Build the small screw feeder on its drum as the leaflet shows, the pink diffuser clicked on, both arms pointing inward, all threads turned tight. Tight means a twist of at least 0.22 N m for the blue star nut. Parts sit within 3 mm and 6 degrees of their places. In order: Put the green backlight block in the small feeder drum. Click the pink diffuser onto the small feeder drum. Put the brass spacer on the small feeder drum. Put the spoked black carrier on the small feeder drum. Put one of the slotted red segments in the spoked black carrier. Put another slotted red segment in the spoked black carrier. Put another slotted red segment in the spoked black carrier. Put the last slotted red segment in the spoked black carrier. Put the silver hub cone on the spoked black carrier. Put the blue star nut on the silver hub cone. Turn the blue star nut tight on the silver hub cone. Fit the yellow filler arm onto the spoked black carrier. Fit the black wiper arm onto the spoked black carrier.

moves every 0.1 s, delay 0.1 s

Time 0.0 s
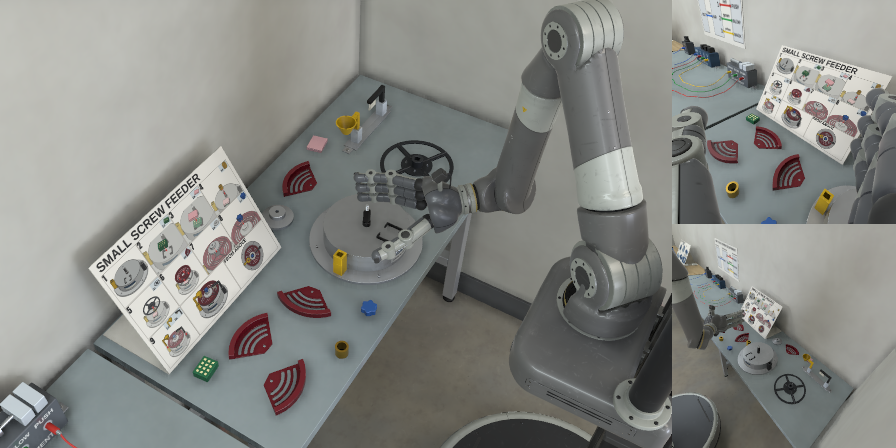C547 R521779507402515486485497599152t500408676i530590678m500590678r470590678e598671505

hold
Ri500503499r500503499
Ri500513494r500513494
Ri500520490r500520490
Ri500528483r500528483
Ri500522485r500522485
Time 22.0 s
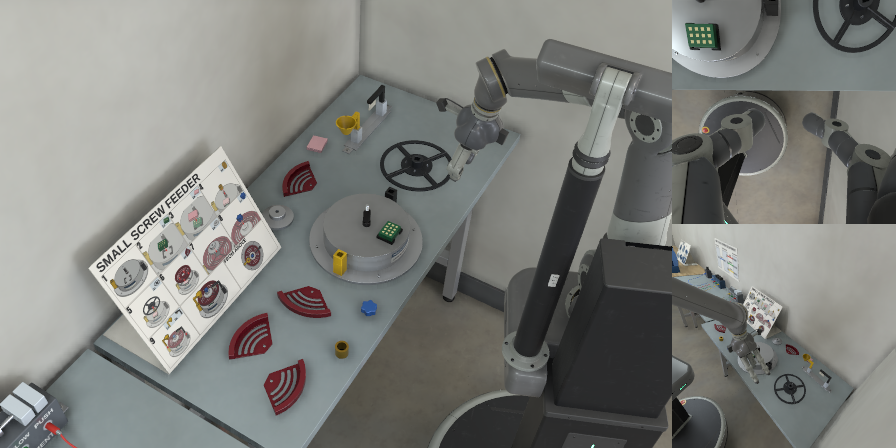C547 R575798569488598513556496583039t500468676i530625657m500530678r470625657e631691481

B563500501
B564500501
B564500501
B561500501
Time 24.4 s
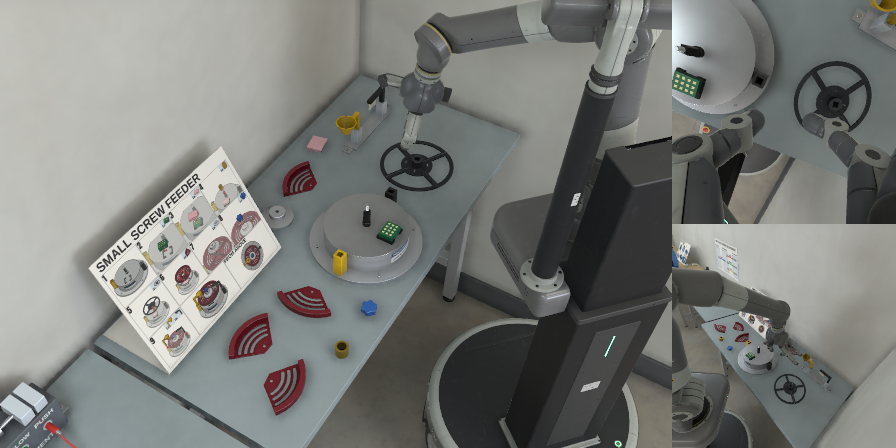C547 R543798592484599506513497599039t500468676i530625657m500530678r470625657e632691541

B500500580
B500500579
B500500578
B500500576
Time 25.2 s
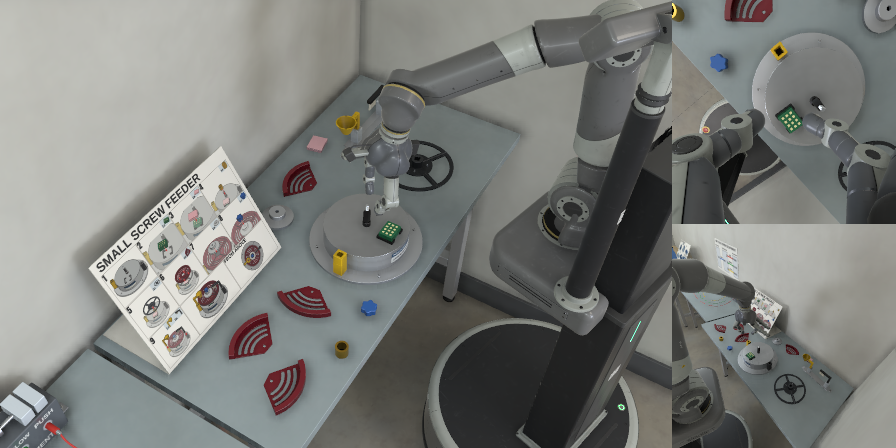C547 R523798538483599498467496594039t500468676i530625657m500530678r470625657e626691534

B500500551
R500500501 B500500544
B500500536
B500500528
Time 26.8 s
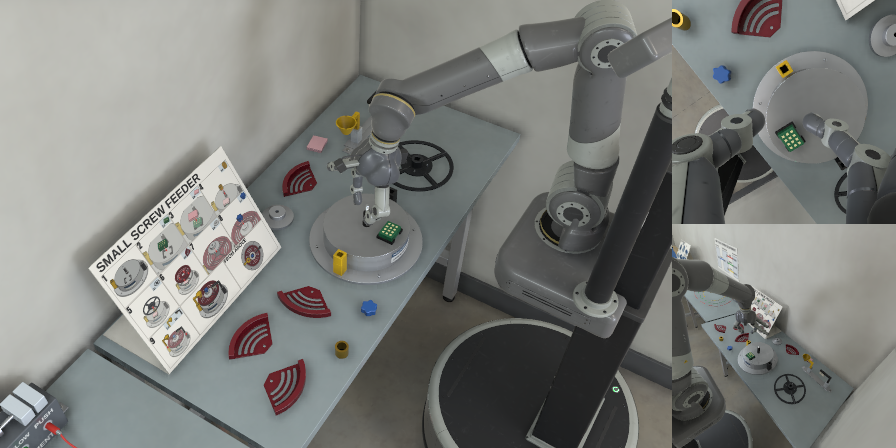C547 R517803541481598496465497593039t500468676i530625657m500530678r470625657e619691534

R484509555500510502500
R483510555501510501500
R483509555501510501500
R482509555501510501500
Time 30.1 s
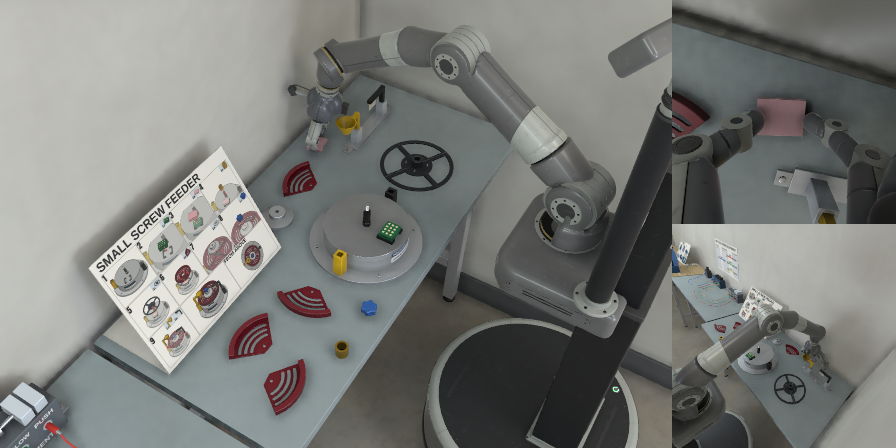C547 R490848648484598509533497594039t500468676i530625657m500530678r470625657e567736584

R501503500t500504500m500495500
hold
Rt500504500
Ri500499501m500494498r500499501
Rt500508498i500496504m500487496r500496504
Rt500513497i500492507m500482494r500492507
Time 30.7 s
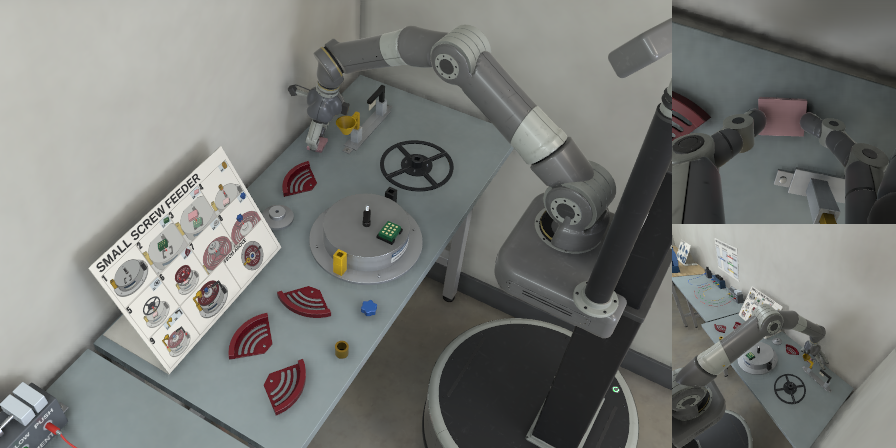C547 R490848648484598509533497594034t500469676i530625657m500527678r470625657e567736584

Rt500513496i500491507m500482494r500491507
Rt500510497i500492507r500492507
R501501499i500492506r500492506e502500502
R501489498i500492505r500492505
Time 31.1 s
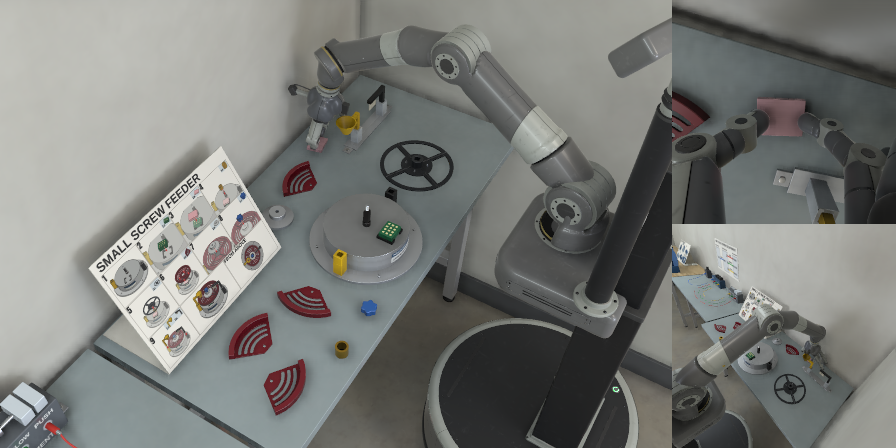C547 R490848648484598509533497594029t500473675i530615665m500525678r470615665e567736584

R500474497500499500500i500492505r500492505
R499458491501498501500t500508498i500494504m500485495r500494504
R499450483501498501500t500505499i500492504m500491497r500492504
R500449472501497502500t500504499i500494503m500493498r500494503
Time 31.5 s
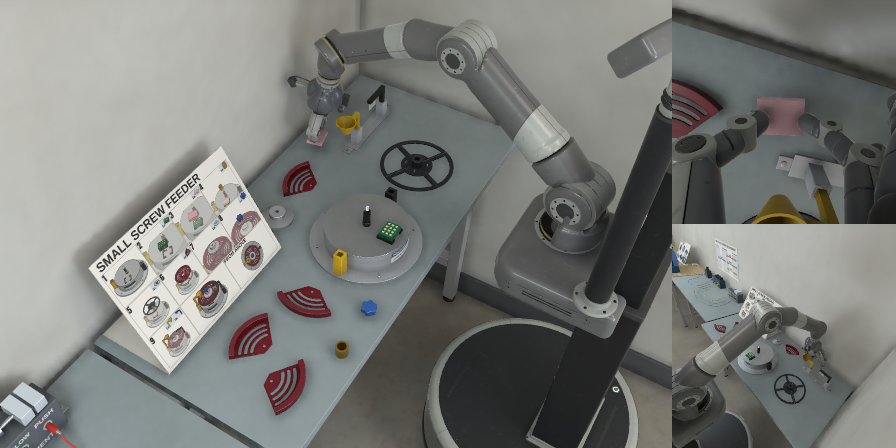C547 R490837646483598509532496595029t500473675i530606671m500524678r470606671e571730582

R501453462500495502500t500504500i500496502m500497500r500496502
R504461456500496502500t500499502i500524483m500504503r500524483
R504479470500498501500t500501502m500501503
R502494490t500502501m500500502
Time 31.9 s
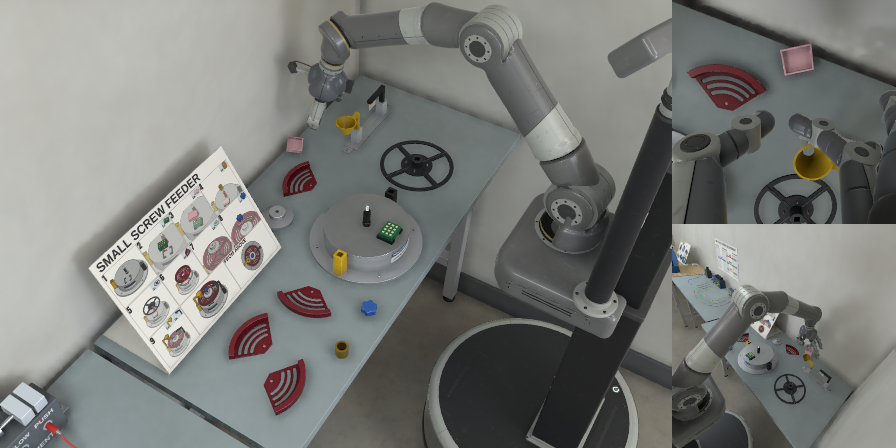C547 R490817631479597510527496596014t500478674i530605671m500515676r470606671e580715569

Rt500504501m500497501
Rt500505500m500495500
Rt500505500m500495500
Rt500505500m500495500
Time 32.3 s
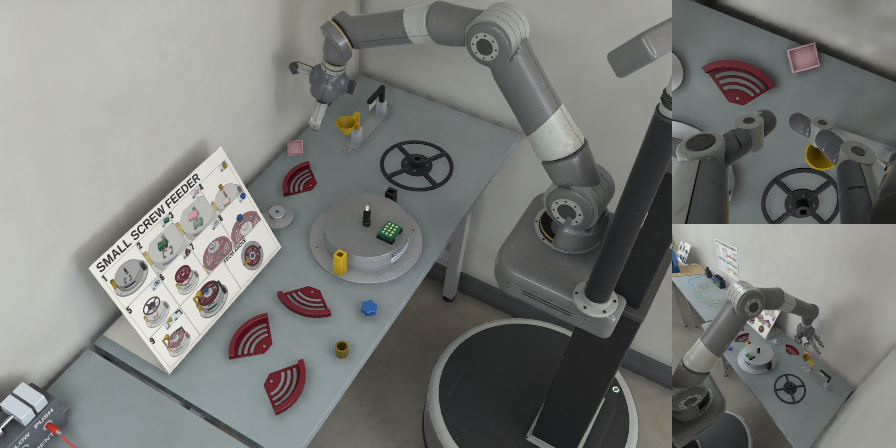C547 R491815628479597510526496596011t500481676i530624657m500515678r470624657e581713568

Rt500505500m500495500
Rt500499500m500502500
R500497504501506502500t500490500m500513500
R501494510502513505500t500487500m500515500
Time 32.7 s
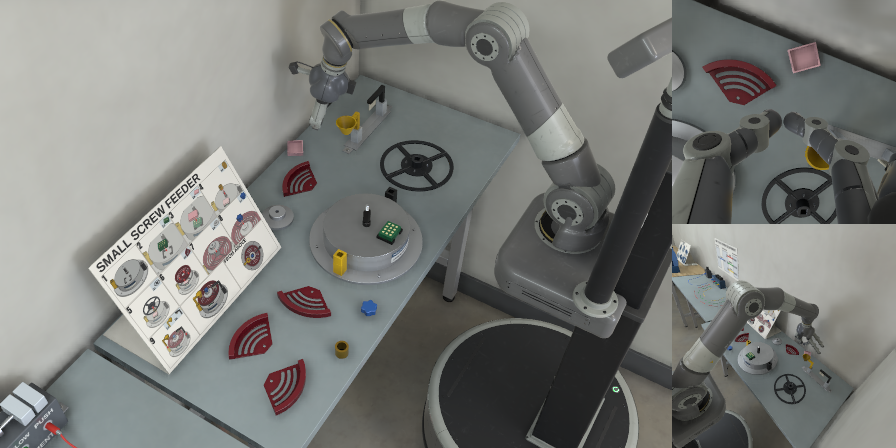C547 R491815628479597509526496596001t500485676i530625657m500510678r470625657e581713568

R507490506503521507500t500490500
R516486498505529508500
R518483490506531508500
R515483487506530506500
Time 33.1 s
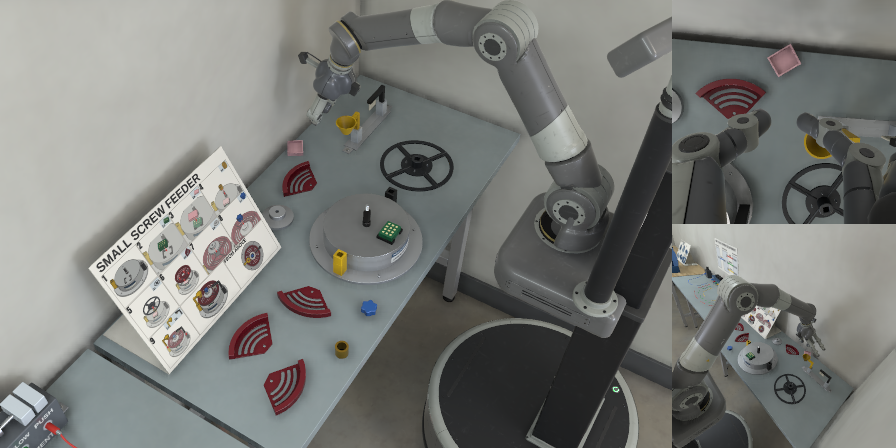C547 R494811631475594521556496583027t500474676i530625657m500524678r470625657e584708561

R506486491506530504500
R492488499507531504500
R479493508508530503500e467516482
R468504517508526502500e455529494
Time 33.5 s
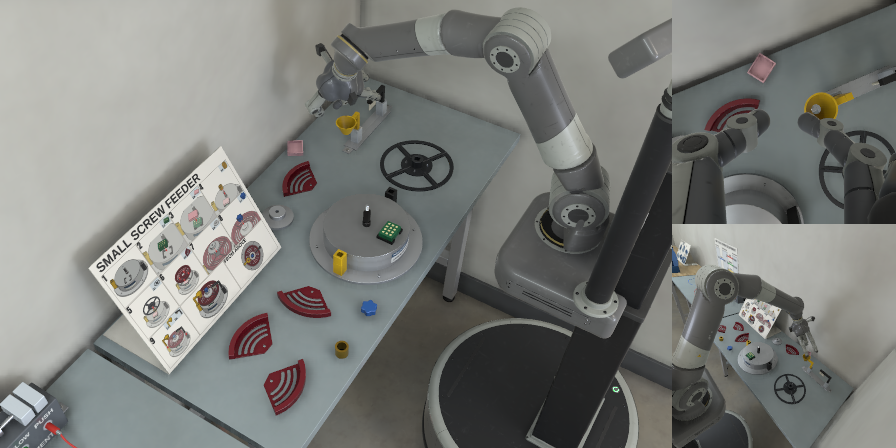C547 R497804628481590540588497548029t500473676i530625657m500525678r470625657e584704546

R463515523507522501500
R465528524506518501500
R469540521505513501500
R477548517504508500500
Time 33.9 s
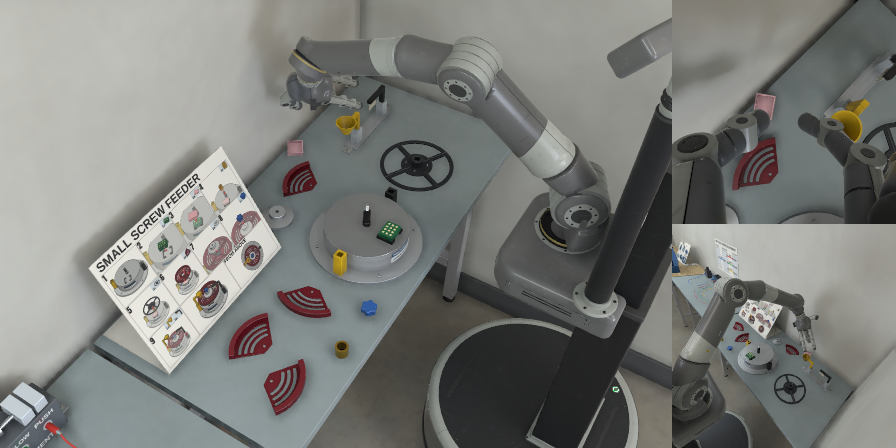C547 R484808636494585552598497517029t500473676i530625657m500525678r470625657e562721546

R486552512503504500500
R492544506502502501500
R495532503
R495529501t500497500
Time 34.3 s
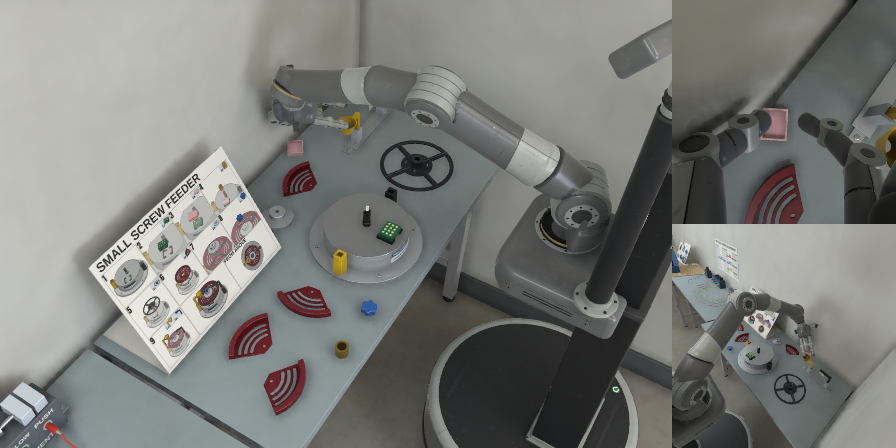C547 R476828642500583556600496506027t500475676i530625657m500525678r470629653e550737549

R496523500r500493507
Rt500495500r500489511
Rt500494500r500487512
R496516501t500493501r500486513
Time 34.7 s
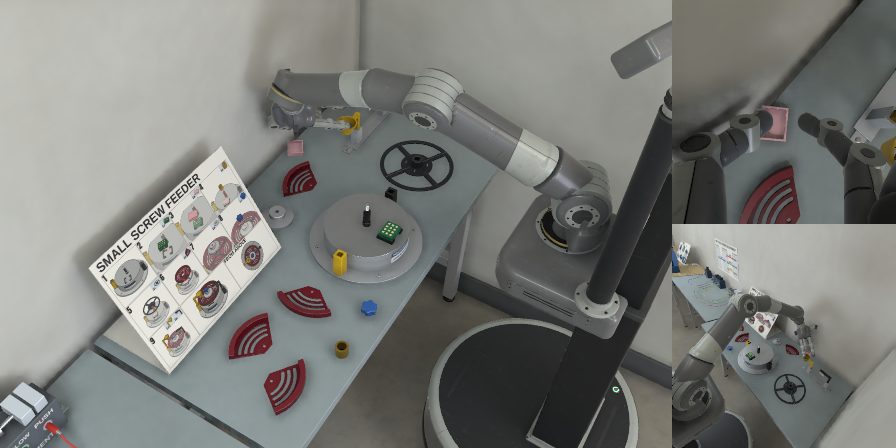C547 R476831642501583556599492510025t500476675i530625657m500525678r470633648e549739550

R497506500r500485515
R498494499t500491501m500503500r500484514
R500479497502507507500t500482500m500511500r500484515
R502469496503509506500t500476499m500515500r500485513
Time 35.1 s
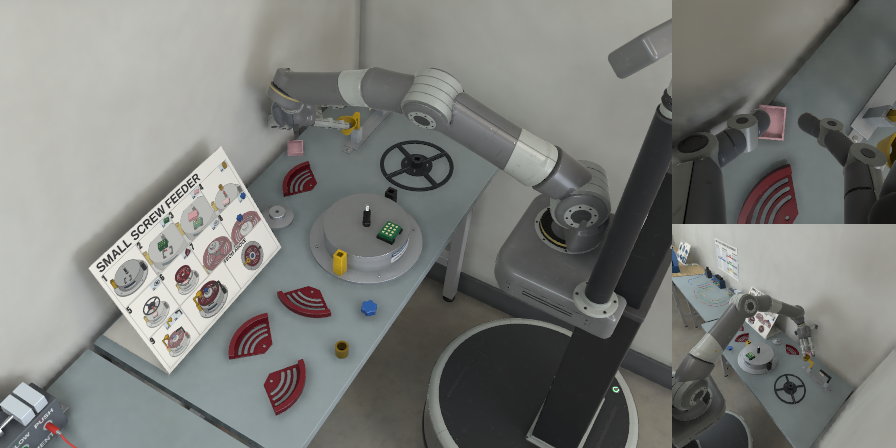C547 R476830642502583555599491509030t500472676i530625657m500525678r470629653e550738550

R506473494505516503500t500477498
R509481494507524501500t500482498r500503498
R510489494507527498500r500509493
R510495495507527497500t500494499r500509492
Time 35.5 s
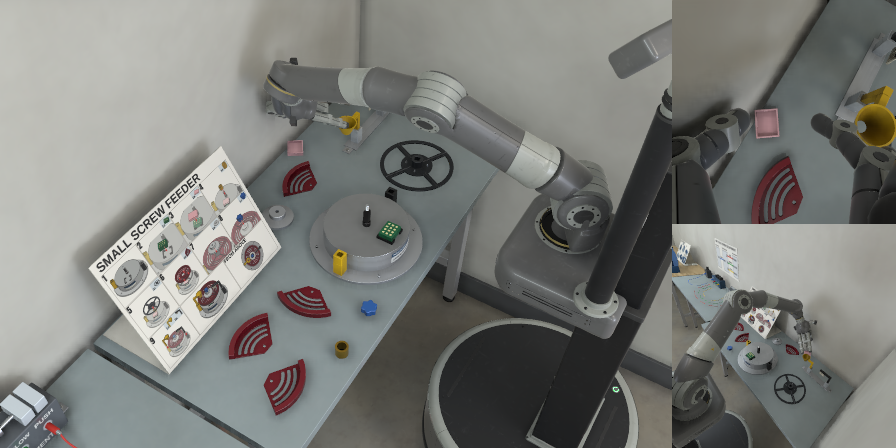C547 R480820639511580560599496487065t500451675i530625657m500539678r470615665e549737543

R509512497506523497500t500498500
R507529498504517497500t500502500r500503497e483538510
R505538499501510497500t500506501e488532511
R503539500t500509501e492524506
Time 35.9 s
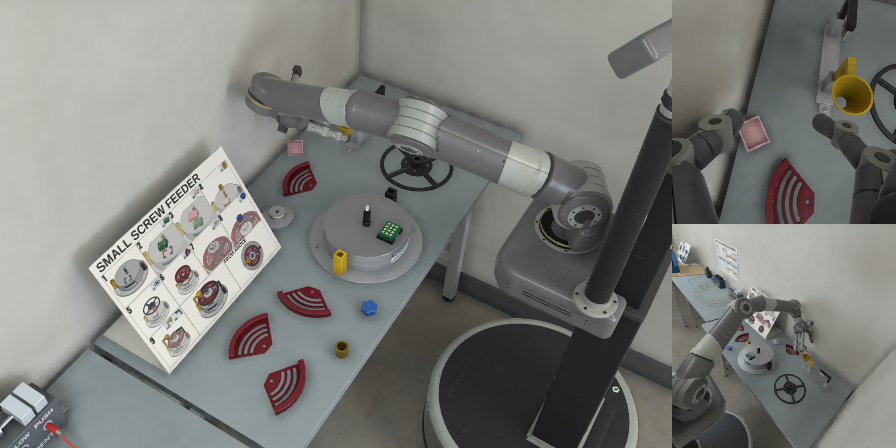C547 R484824637533573560590495456071t500446675i530625657m500540678r470620661e542751543

R501536500t500509501e494519503
R500531500r500505496e495515502
R500518500500500500500t500504500e497509501
Rt500502500r500503497
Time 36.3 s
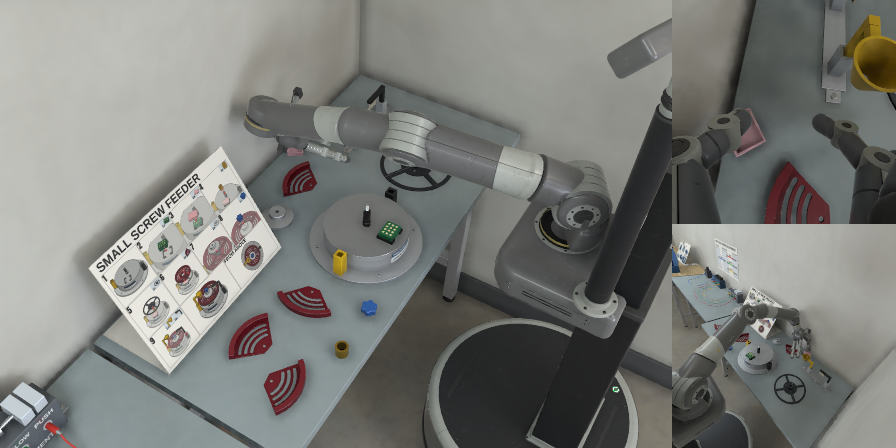C547 R485840637536573558588494453062t500455676i530625657m500540678r470622659e539760545

hold
R500500500
R500502500
R500508500
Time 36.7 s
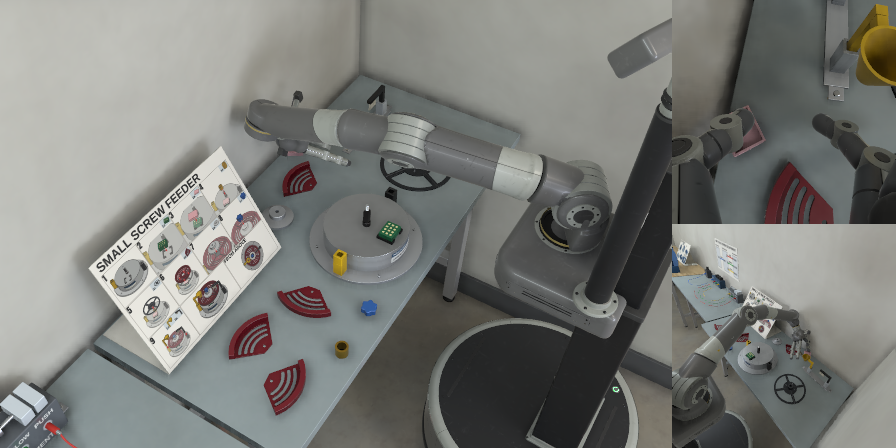C547 R485841637536573558588494453060t500457676i530625657m500540678r470625657e538761545

R500516500
R500517500
R500513499
R503507498
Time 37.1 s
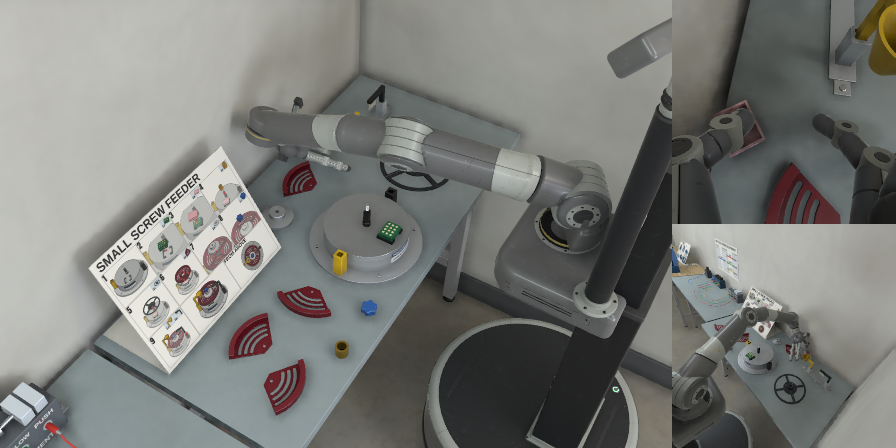C547 R484846637536573558588494453060t500457676i530625657m500540678r470625657e538764545

R507503496
R512500493500499500500
R515500492
R516500491499498500500t500501500
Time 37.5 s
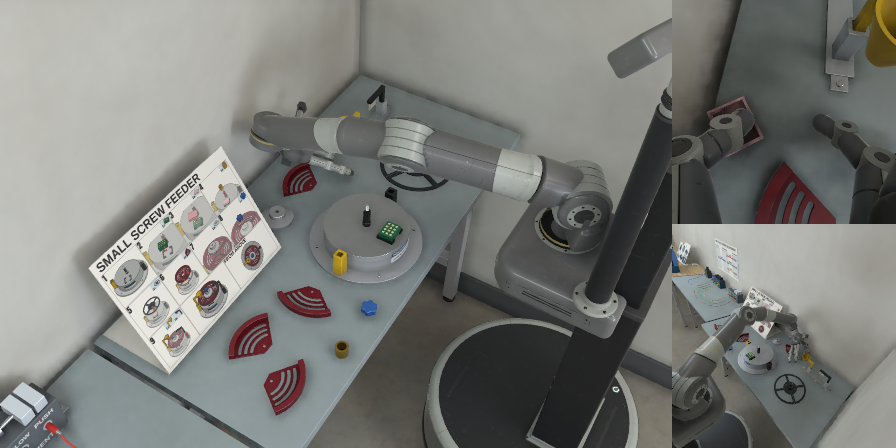C547 R487849635535573559589494454060t500457676i530625657m500540678r470625657e538761542

R517500491499498500500e504484481
R517500490499499500500e502491476
R516500490500498500500e502492476
R516500491500498500500e503493478
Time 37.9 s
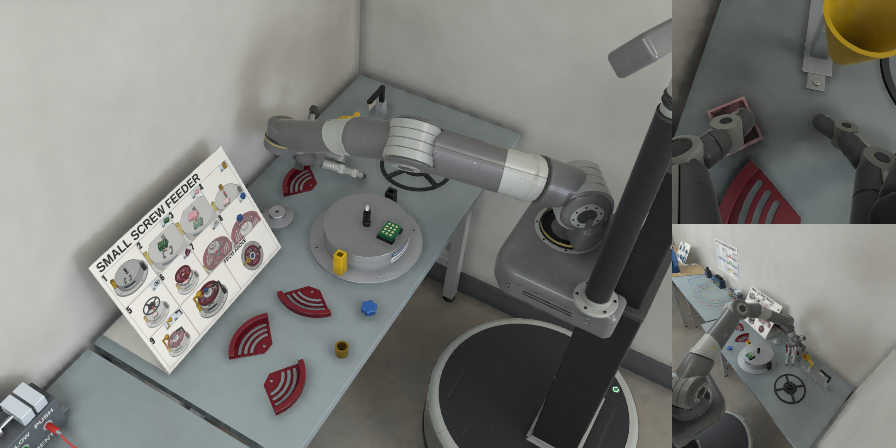C547 R495849631533574559590495456060t500457676i530625657m500540678r470625657e540754534

R517500491499499500500e503495479
R516500491499499499500e503497479
R516500491500498499500e503497479
R516500491500498500500e503498479
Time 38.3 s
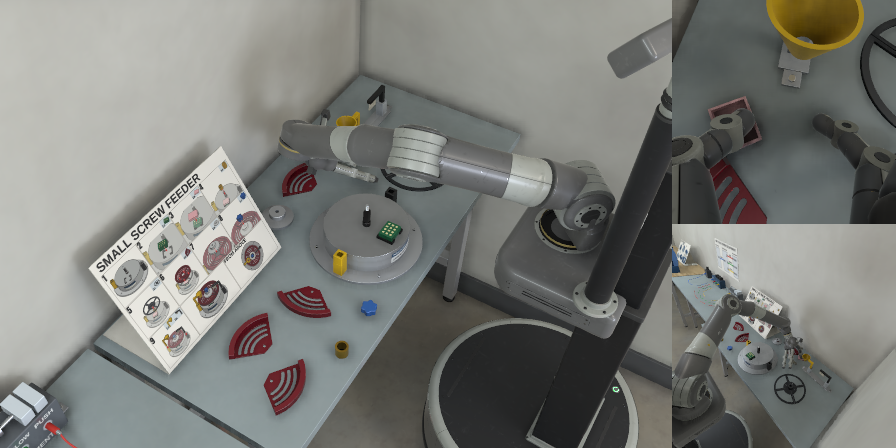C547 R502849627531574560591495459060t500457676i530625657m500540678r470625657e541751524

R514500492e503499481
R508500496e501501489
R503500499e500501497
Re500501500
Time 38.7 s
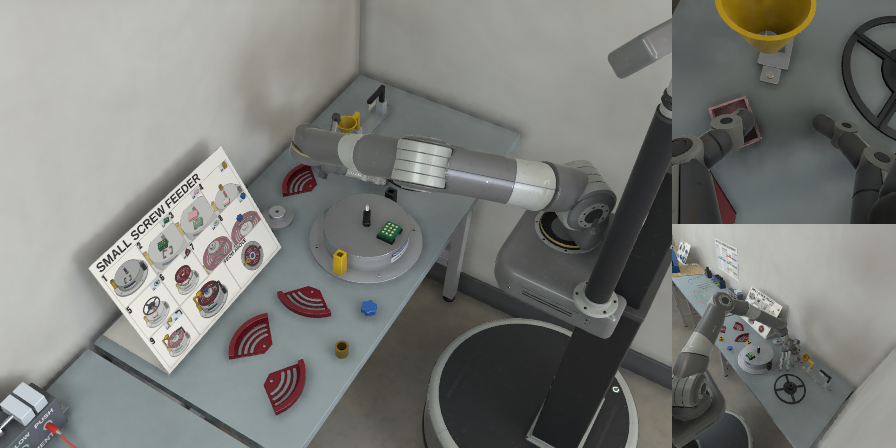C547 R508849624530574560592495461060t500457676i530625657m500540678r470625657e543750516

R500500500
hold
R500499501
R500492501500499500500e501499496
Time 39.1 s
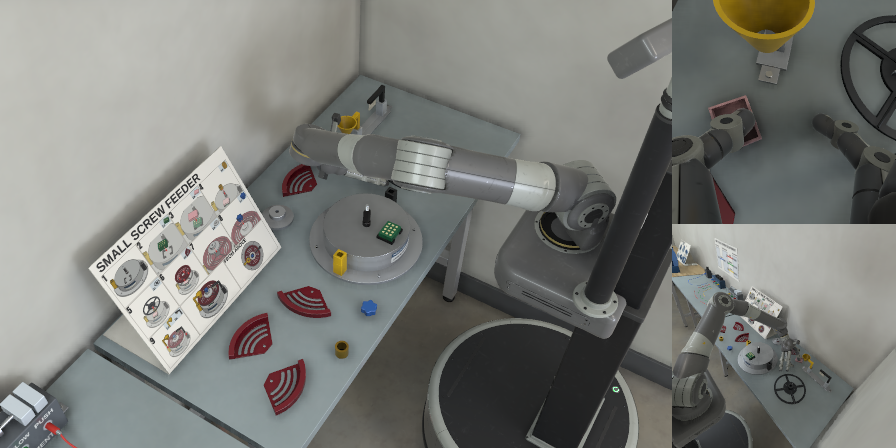C547 R508849624530574560592495461060t500457676i530625657m500540678r470625657e543751516

R499485500499498500500t500504500m500496500e502498492
R494487500498493501500t500512500m500488500
R490493502498488501500m500488500
R489498502497486502500t500512500m500489500
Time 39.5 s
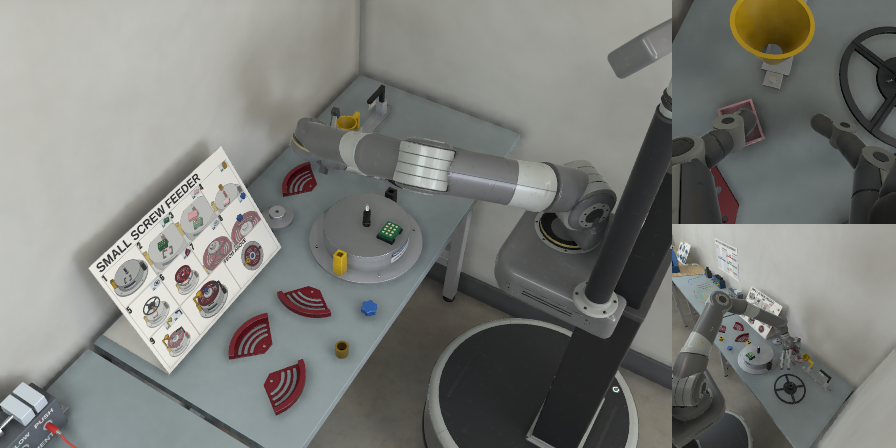C547 R507844624528575560593495464056t500459676i530625657m500539678r470625657e544749514

R487499502496485502500t500503500i500499501m500496499r500499501
R487500502496485502500t500506498i500495504m500490497r500495505
R487501502497485502500t500501500i500499500m500498500r500500501
R490504502497488501500t500505499i500498502m500493499r500497502
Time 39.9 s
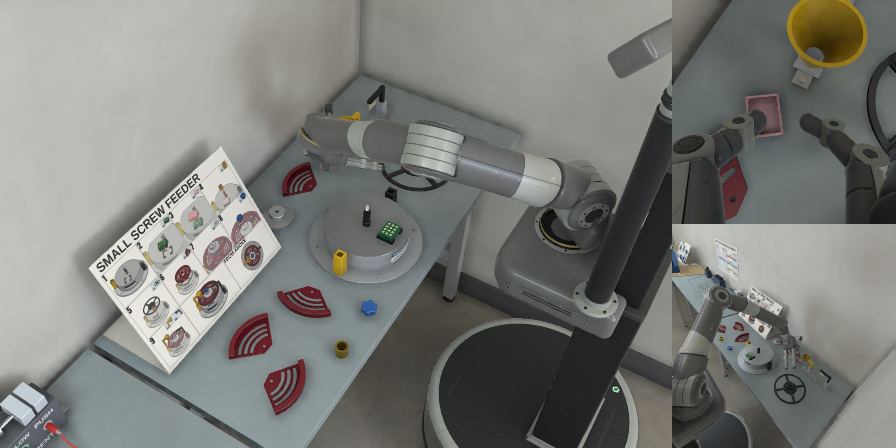C547 R501844625513578561599495485034t500470676i530624657m500527678r470625657e547741517

R493507502498491501500t500501501i500503497m500502502r500502498
Rt500502500i500501500m500496499r500501499
Rt500500501i500502498m500503501r500505496
R500500499r500505496
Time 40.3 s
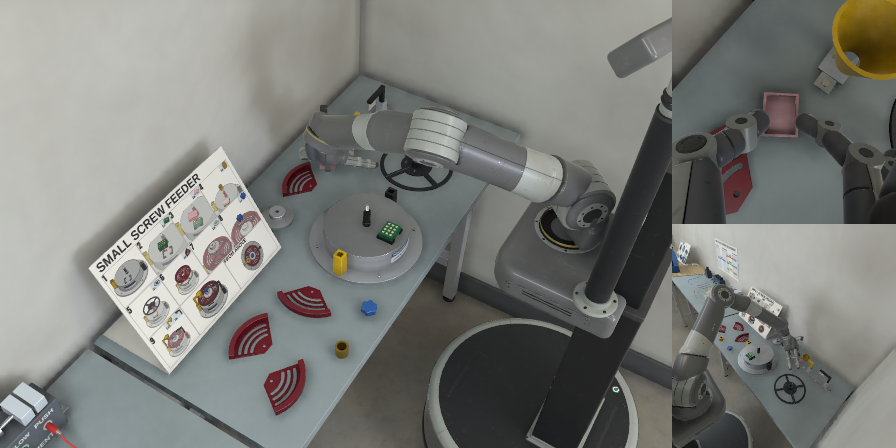C547 R497846626502580559600496502026t500473675i530623658m500522678r470620661e549738520

Rm500504501
hold
R500503500499500500500m500501500
R500506500
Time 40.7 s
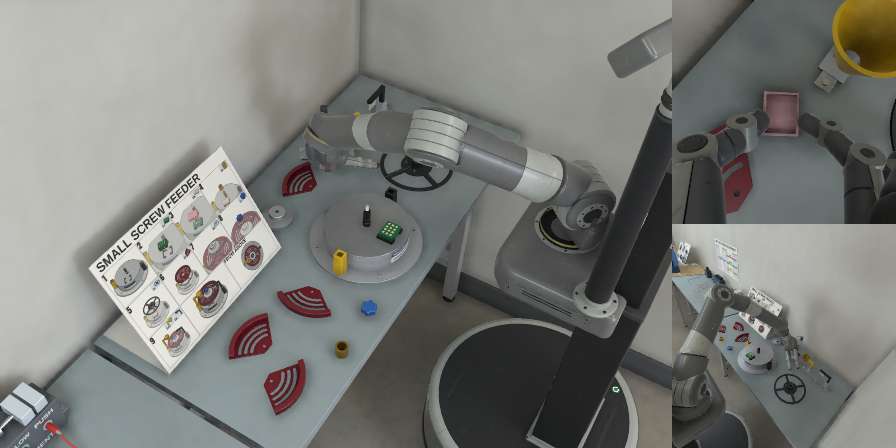C547 R497846626501580559600497502028t500473676i530625657m500525678r470623658e549738520

R500507500
R500506500
hold
hold
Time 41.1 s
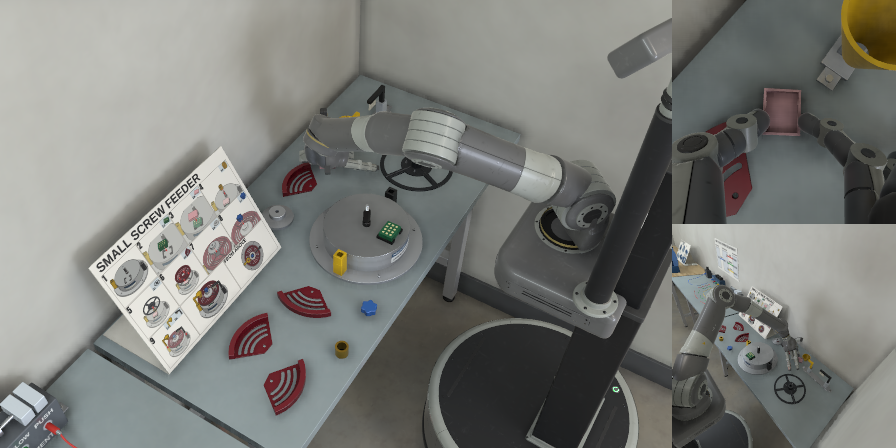C547 R497848626501581559600497502028t500473676i530625657m500525678r470623658e548739521

R501502500t500504500m500496500
Rt500502499i500499501m500497499r500501499
Rt500505499i500495504m500492498r500499501
Rt500509497i500493506m500487495r500495504
Rt500510497i500492506m500486495r500491507
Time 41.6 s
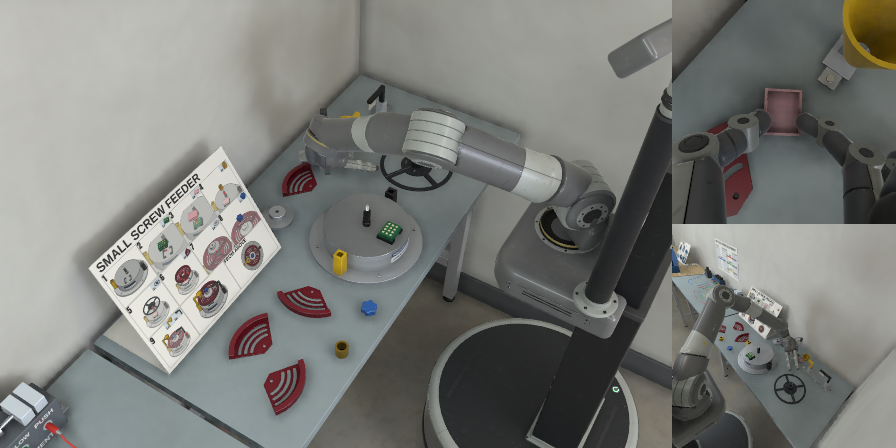C547 R496849626501581559600497502024t500475676i530624657m500522678r470623659e548739521

Ri500492506r500491507
R500501500i500492506r500492506
R501497499i500492505r500492505
R502493498i500492505r500492505
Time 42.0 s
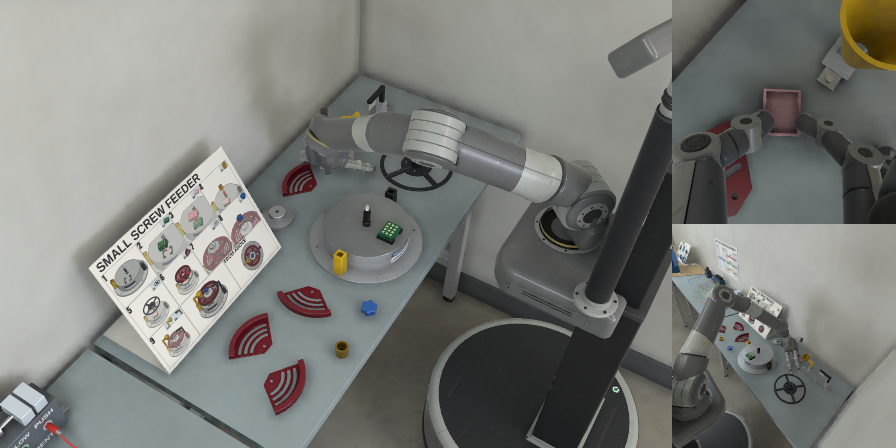C547 R497848626501581559600497502020t500478675i530614665m500521677r470613667e548739521

R503489497t500506499i500492505m500490497r500493505
R502489497t500503499i500492505m500495498r500492504
R501493498t500502499i500493504m500496499r500497501
Rt500502499r500503498
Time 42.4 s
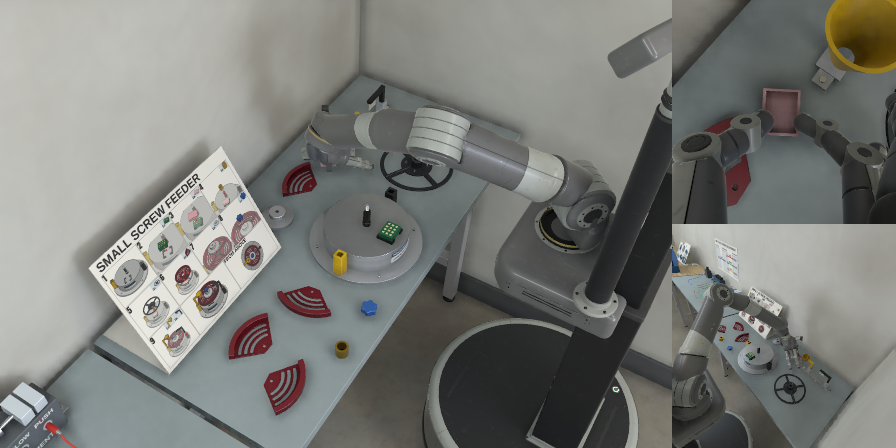C547 R498845625501581559600497502020t500477675i530604671m500520677r470604673e550736520

Ri500499501r500500499
Ri500501500
R502499500500499500500r500498501
R509495498498497500500
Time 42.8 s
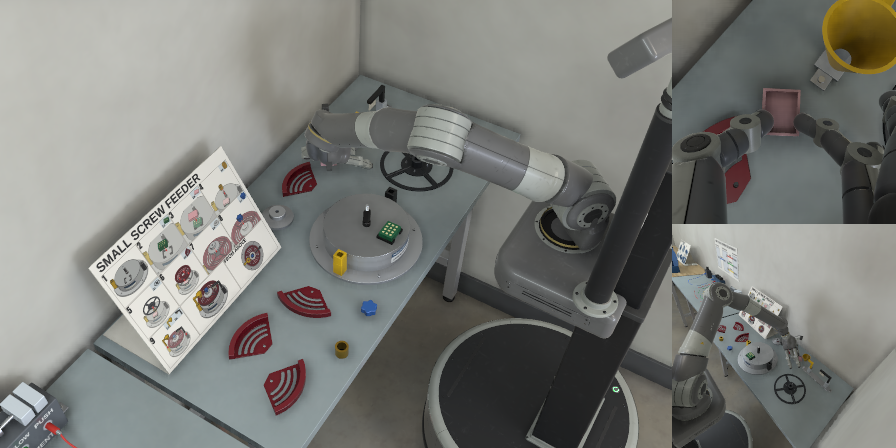C547 R498844625501581559600497502020t500477675i530601673m500520677r470602673e550736519

R517490496496494500500
R525486495494491500500
R529485495492490499500t500504499i500498501m500494498r500497501
R531486497490489498500t500505499i500496502m500493498r500496502
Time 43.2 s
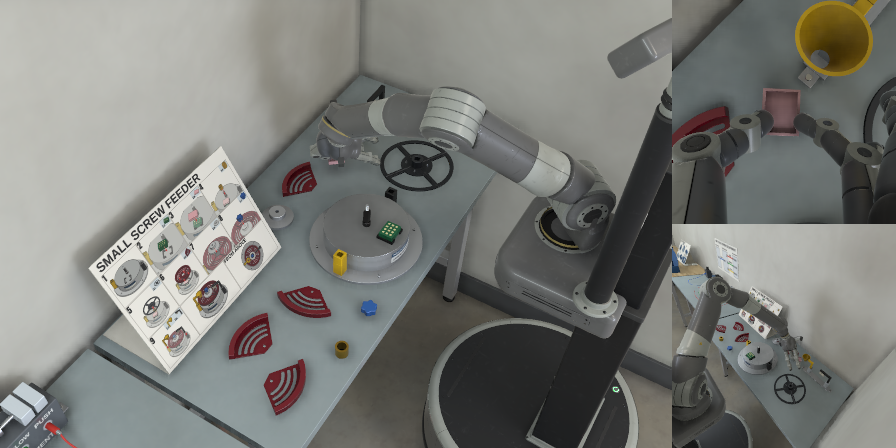C547 R503841623498583555600497509020t500477675i530602673m500520677r470603673e558725523

R532487500488488497500t500506498i500496502m500491497r500495502
R532488502487487497500t500507498i500496502m500490497r500495502
R532489503487487496500i500496501m500488495
R530490505486487495500i500497501
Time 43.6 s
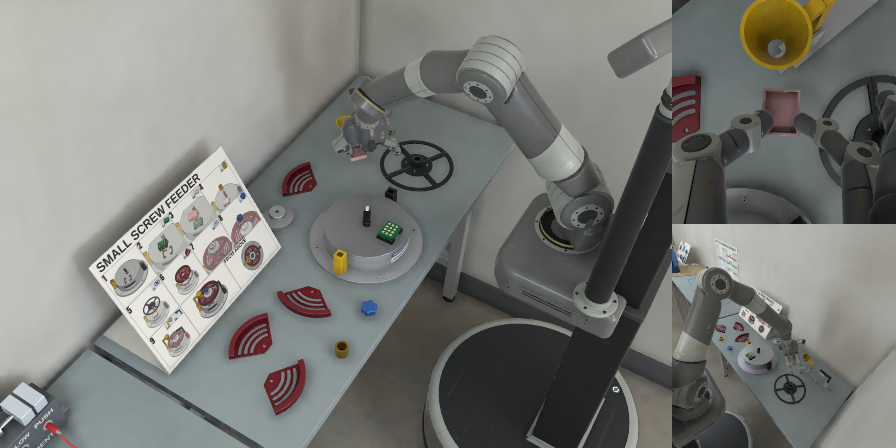C547 R517835622492591541596496528019t500477675i530598675m500520677r470598675e575709537

R528491507485487495500
R528493508486487494500t500508497m500489496r500499501
R527494508486487493500
R527495508486488492500
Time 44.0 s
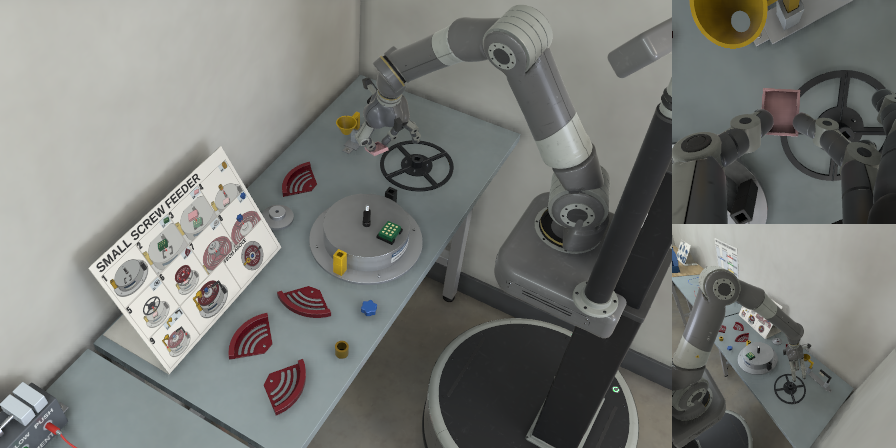C547 R532831624493598518587497550019t500477676i530595676m500519677r470596676e587704551

R526496510487488491500
R525497509487487490500
R524498509488488490500
R524499509488488489500
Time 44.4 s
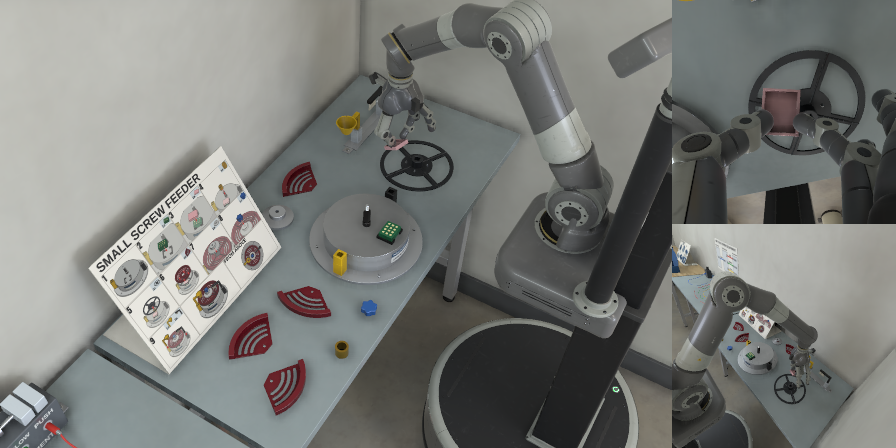C547 R544829627505600498575498566019t500477675i530595676m500520677r470595676e587706560

R524500509489488489500
R523501509490488488500
R522502509490488487500
R521503509491488487500
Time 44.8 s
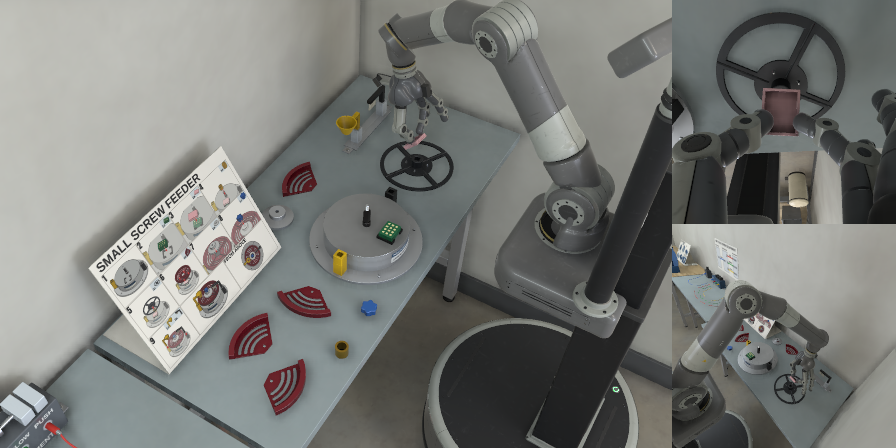C547 R555828631523596485560498580019t500477675i530595676m500520677r470595676e583712569

R521504509491488486500
R520504508492488486500
R519505509493488486500
R520504509494488485500
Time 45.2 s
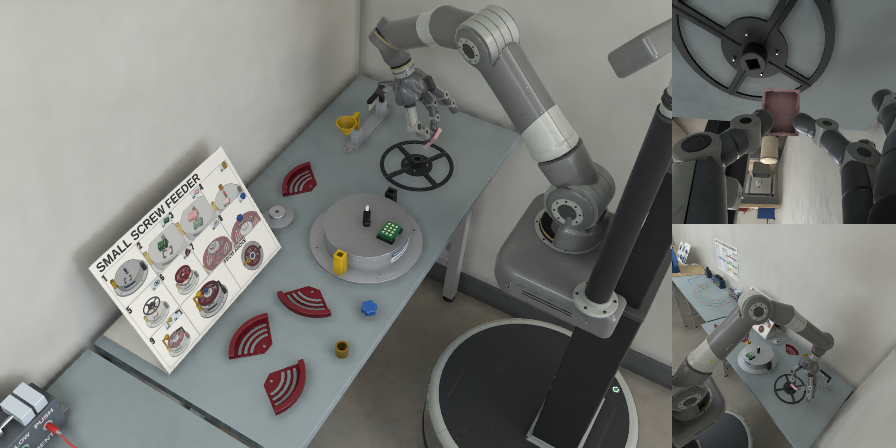C547 R565830635545587479544499590019t500477675i530595676m500520677r470595676e577720575

R520505508494488485500
R519506508495488485500
R519507508496488485500
R518513507497489486500
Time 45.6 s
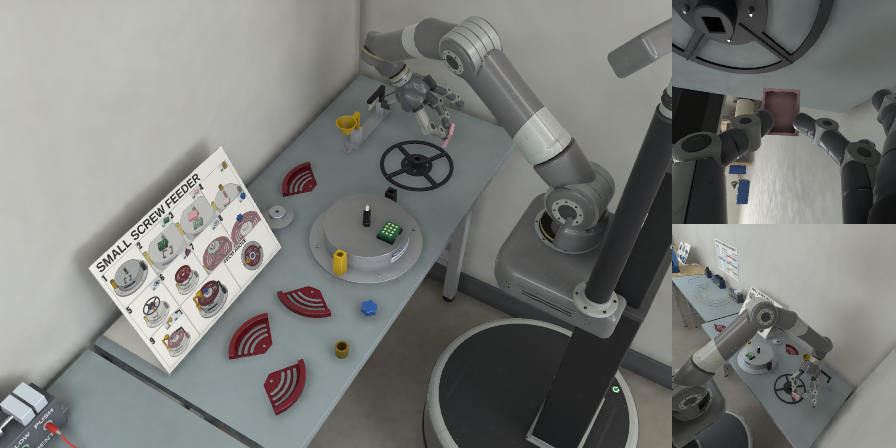C547 R574831639566573482527500596019t500477675i530595676m500520677r470595676e570729579

R516518505498491487500
R510521503499494492500
R504520501500497497500t500506498i500499500m500491497
R502512501500499499500t500505498m500492497
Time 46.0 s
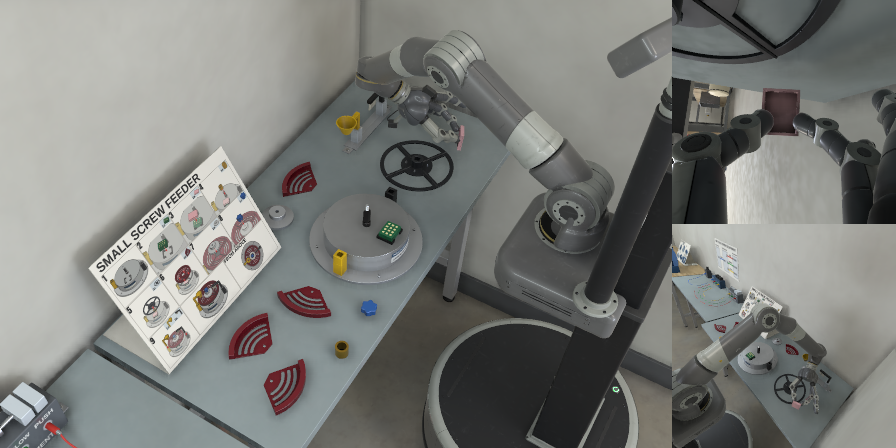C547 R581838642580559489514500599019t500477675i530595676m500520677r470595676e563737580

Rt500502499i500501500m500497499
Ri500504499r500503498
Ri500505498r500505497
R500501499i500505498r500506497
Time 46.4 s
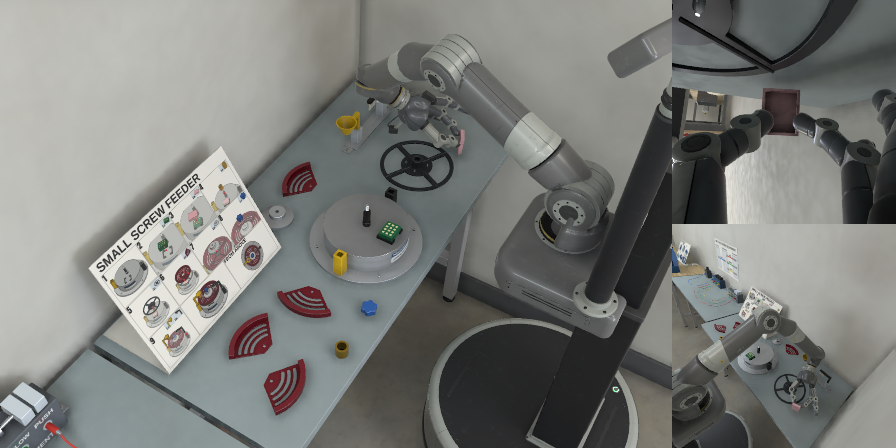C547 R582841642581558490513500599020t500477675i530596676m500520677r470595676e562740581

R500504500i500504498
R500507500r500503499
R500507500i500502499
R500504500
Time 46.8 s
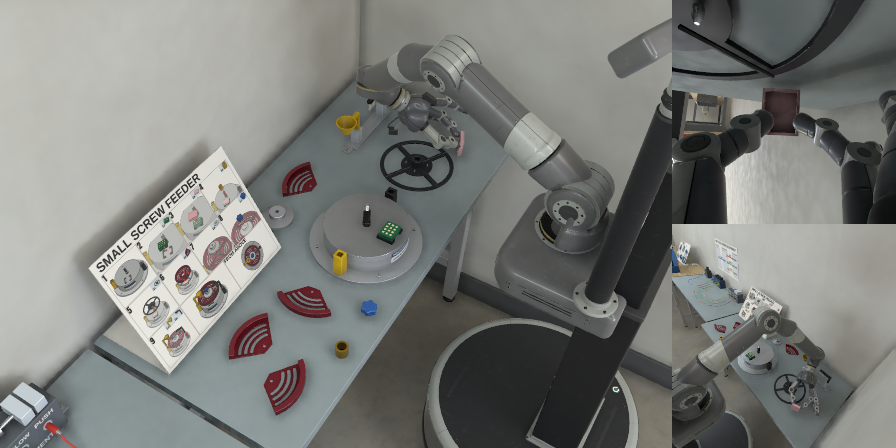C547 R582843642581558490513500599020t500477675i530601673m500520677r470601673e562740581

R500502500
hold
hold
hold
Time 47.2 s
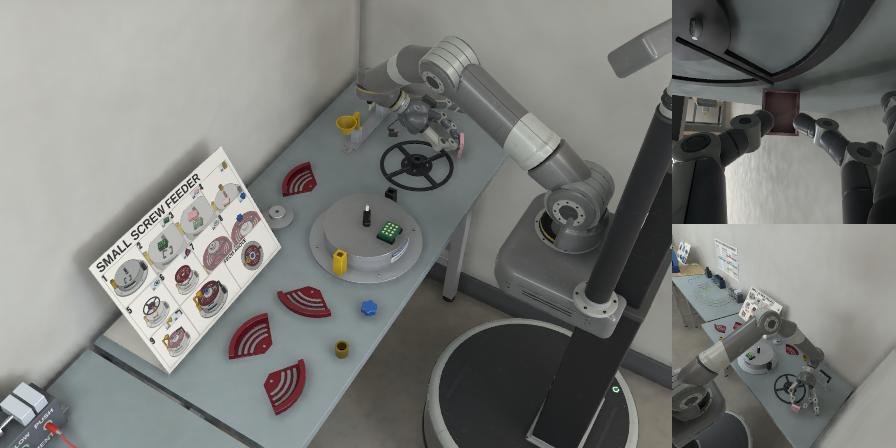C547 R582844642581558490513500599020t500477675i530602673m500520677r470602673e561741581

Rr500501499
Rt500497500i500506496m500502500r500506496
Rt500489501i500515490m500512501r500516490
Rt500483501i500519486m500518501r500519487
Rt500485501i500515489m500517501r500516488
Rt500490500i500510492m500510500
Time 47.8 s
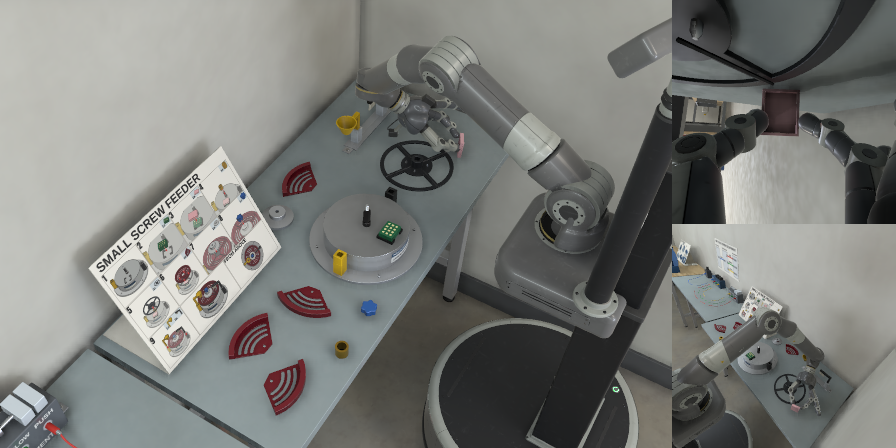C547 R582844642581558490513500599031t500472676i530612667m500526678r470613667e561741581

hold
hold
hold
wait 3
R500500500500500501500e504496502
